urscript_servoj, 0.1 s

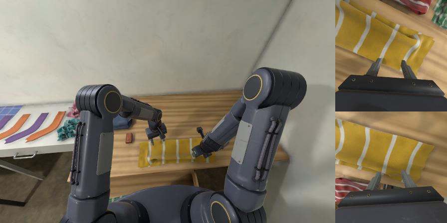R joints -8 37 -20 136 33 -6 -60, 357 -218 872, 20 5 -98, 31 -95 1, 58. L joints -24 59 -4 93 -15 43 -128, 452 12 871, -14 -4 -99, -31 95 0, 58. Torso joints 584. Base. Head -6 49. Camera 67 -8 1596, 65 -6 -76, -10 -100 0
servoj([-0.1373, 0.6398, -0.3427, 2.3729, 0.5812, -0.1128, -1.0535]) # right
rq_move(122) # right
servoj([-0.4166, 1.0261, -0.0766, 1.6184, -0.2532, 0.7484, -2.2320]) # left
rq_move(122) # left
set_torso([0.584])
set_base([0.000, 0.000, 0.0000])
set_head([-0.0985, 0.8515])

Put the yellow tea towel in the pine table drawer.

servoj([-0.1191, 0.6712, -0.2357, 2.3869, 0.7474, -0.2204, -1.0007]) # right
rq_move(115) # right
servoj([-0.4325, 1.0815, -0.0501, 1.5322, -0.2812, 0.8062, -2.3377]) # left
rq_move(115) # left
set_base([0.000, 0.000, 0.0001])
